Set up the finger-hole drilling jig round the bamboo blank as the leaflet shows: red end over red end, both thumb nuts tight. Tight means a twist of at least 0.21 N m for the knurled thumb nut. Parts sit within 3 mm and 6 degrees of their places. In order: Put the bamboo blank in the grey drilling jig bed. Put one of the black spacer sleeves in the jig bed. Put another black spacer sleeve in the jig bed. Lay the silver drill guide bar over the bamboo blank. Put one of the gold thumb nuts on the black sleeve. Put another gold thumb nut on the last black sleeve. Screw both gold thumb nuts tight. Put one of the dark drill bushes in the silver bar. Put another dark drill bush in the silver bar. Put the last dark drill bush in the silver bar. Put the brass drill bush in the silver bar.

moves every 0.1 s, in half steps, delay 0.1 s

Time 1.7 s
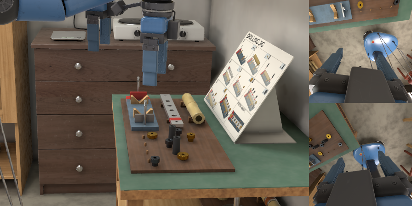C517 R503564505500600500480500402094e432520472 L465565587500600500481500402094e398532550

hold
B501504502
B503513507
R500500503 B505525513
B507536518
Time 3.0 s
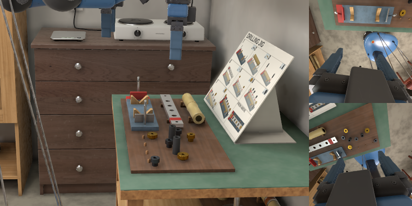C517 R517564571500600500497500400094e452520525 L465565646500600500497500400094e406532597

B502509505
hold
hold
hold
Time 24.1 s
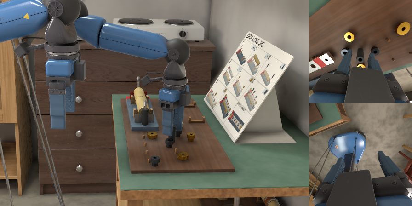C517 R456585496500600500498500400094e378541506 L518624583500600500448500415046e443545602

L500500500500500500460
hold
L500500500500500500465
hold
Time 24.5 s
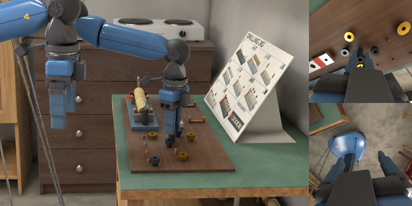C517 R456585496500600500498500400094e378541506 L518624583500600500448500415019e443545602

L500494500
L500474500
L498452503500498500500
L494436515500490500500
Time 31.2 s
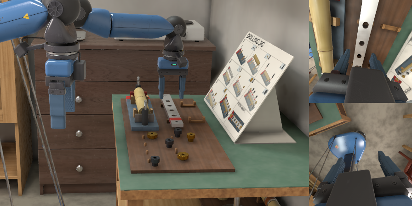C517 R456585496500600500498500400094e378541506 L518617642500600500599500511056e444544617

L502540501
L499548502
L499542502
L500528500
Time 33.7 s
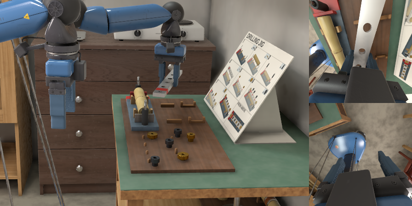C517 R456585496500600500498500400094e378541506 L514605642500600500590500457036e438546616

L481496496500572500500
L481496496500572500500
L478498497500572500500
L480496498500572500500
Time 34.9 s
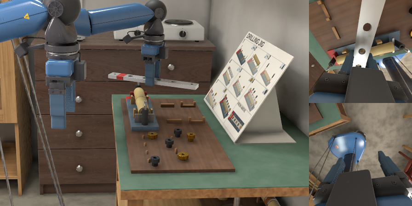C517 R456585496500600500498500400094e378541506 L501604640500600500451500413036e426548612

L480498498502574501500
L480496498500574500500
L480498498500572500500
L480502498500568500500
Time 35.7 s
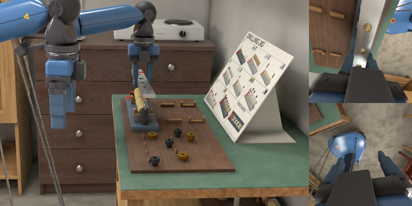C517 R456585496500600500498500400094e378541506 L494607639500600500401500487036e420549610

L500496500501502498500
hold
L500496500500500500500
L500500500
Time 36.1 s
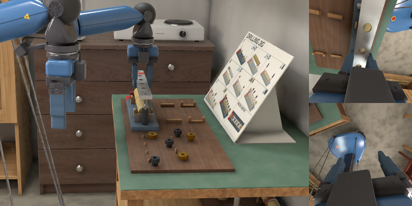C517 R456585496500600500498500400094e378541506 L494607639500600500401500489036e419549609

L499508502
L498518503
L499522502
L500520500
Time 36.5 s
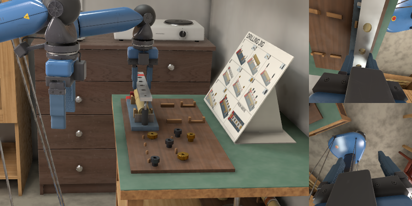C517 R456585496500600500498500400094e378541506 L493610640500600500401500489036e419549609

L501514498
L501510498500498500500
L500504500
L499500502
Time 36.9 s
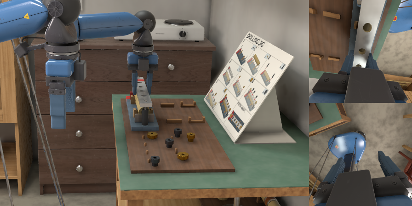C517 R456585496500600500498500400094e378541506 L494613639500600500401500488036e420549610

L498500503
L498502503503502500500
L500504500503504500500
L501504498500504500500
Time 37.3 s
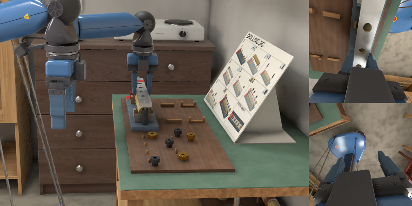C517 R456585495500600500498500400094e378541506 L494614640500600500401500489036e419549610

L498508499500500500500
L500510500
L500506500500500500500
L500500500
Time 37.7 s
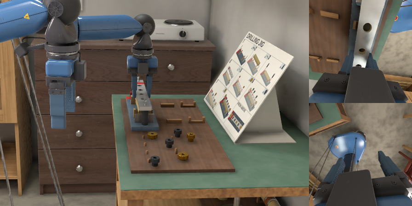C517 R456585496500600500498500400094e378541506 L494616640500600500401500489036e420549610

hold
hold
L500502500500500500510
hold
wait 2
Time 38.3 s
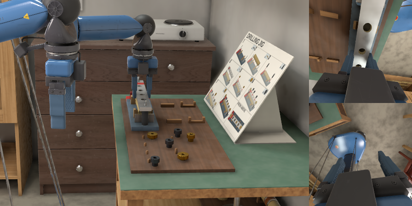C517 R456585496500600500498500400094e378541506 L494616640500600500401500489036e420549610

hold
hold
L498488499
L498468499
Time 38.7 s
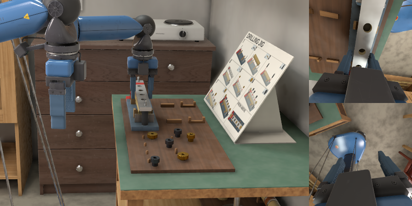C517 R456585496500600500498500400094e378541506 L494616640500600500401500489046e420549610

L502458487500488500500
L507458466499468502500
L512466442499448502500
L514476422500430500500
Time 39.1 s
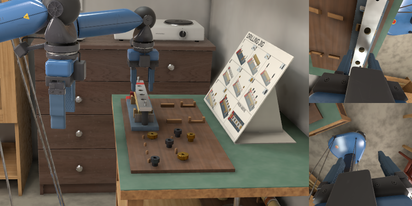C517 R456585496500600500498500400094e378541506 L495607632500600500406500466046e419549609

L516484411500418500500
L517488407498414499500
L517490407498416499500
L517490407497416500500
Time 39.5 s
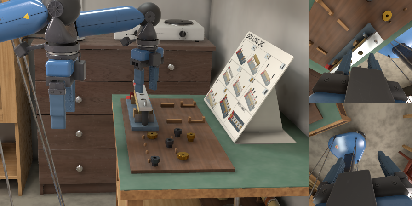C517 R456585495500600500498500400094e378541506 L499604612500600501444501417046e419549609

L518492405497416500500
L517506409500420500500
L514522417500426500500
L510546441497446500500
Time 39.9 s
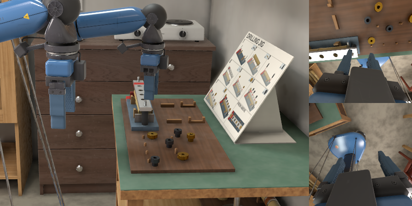C517 R456585496500600500498500400094e378541506 L502604594500600501495501400046e424549607

L506568467497470500500
L504568488498486499500
L501554498
L500532500
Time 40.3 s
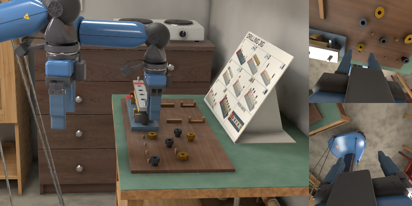C517 R456585496500600500498500400094e378541506 L504619588500600500517500401046e427548606

hold
L498500499
hold
L500502500
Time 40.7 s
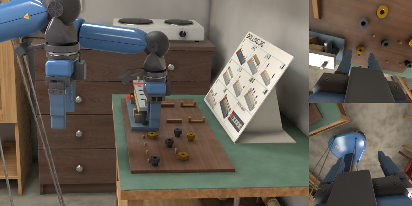C517 R456585496500600500498500400094e378541506 L503620588500600500517500401046e427548606

L500520500
L500540500
L500546500
L501540498
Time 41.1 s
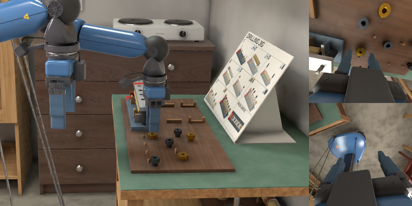C517 R456585496500600500498500400094e378541506 L503626588500600500517500401046e428548606

L500524500
hold
L500500500
hold
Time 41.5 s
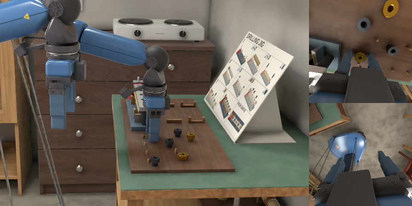C517 R456585496500600500498500400094e378541506 L503631588500600500517500401046e429548606

L500500500500500500460
L500500500500500500460
L500500500500500500460
hold
L500498500500500500460
hold
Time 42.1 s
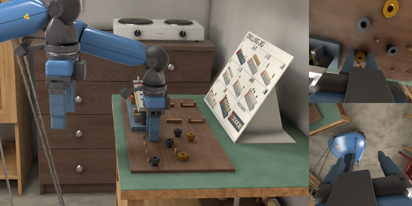C517 R456585496500600500498500400094e378541506 L504631588500600500517500401029e429548606

L500498500
L500480500
L500458500
L499434502
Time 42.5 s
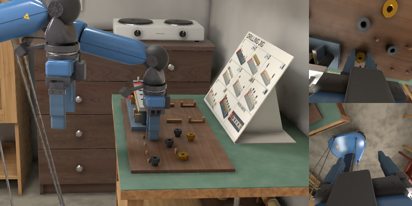C517 R456585496500600500498500400094e378541506 L504626588500600500517500401029e428548606

L499416502500496500500
L498420503500480500500
L497436508500462503500
L495456514500440503500
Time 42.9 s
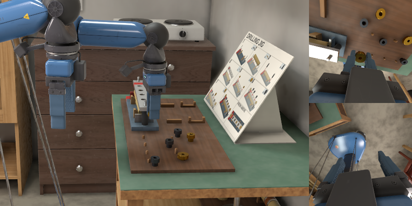C517 R456585496500600500498500400094e378541506 L503609589500600500531500405029e425548607

L495472518500422500500
L493482520500414500500
L492490521500410500500
L492494521500410500500
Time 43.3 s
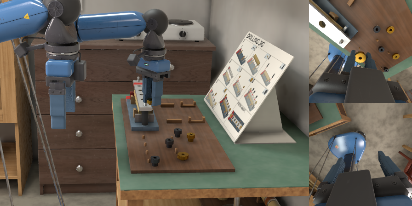C517 R456585496500600500498500400094e378541506 L502605592500600500577500436029e423549608

L493494520500410500500
L495492521500410500500
L495492521500408500500
L493492520502410501500
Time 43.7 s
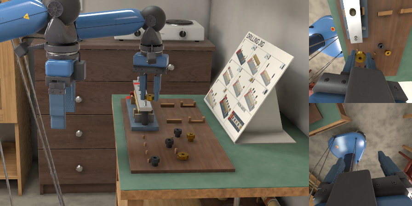C517 R456585496500600500498500400094e378541506 L500603597500600500600500501029e421549608

L492492521502410501500
L492494521500410500500
L493494520500410500500
L493496520501410498500
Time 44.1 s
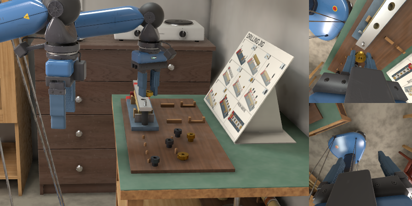C517 R456585496500600500498500400094e378541506 L499602602500600500576500565029e419549608

L493502520501414498500
L494512515500436500500
L496520509500460500500
L498514503500480500500
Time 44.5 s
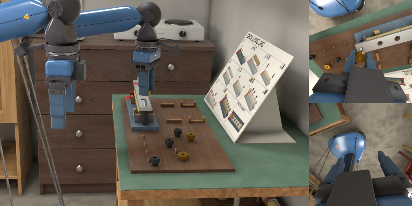C517 R456585496500600500498500400094e378541506 L498604606500600500530500596029e417549609

hold
hold
L500508500
L502520501
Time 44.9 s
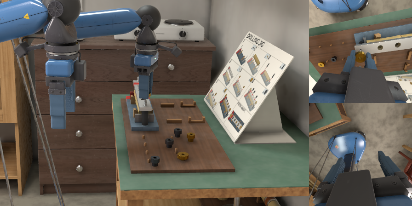C517 R456585496500600500498500400094e378541506 L497605606500600500524500597029e417549609

L502524501
L500522500500508500500
L500514500500546500500
L500504500500586500500
